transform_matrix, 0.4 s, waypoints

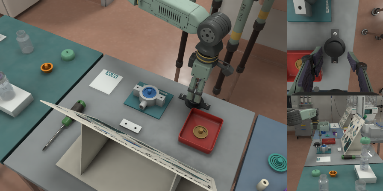R 555 271 66, 0 0 -100, -94 -33 0, 59. Camera 1087 562 734, -44 -46 -77, -74 68 2
matrix: 0.335 -0.942 0.003 0.555 -0.942 -0.335 0.004 0.271 -0.003 -0.004 -1.000 0.066; gripper: 0.059

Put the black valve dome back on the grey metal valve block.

matrix: 0.320 -0.947 0.002 0.556 -0.947 -0.320 0.004 0.272 -0.003 -0.003 -1.000 0.026
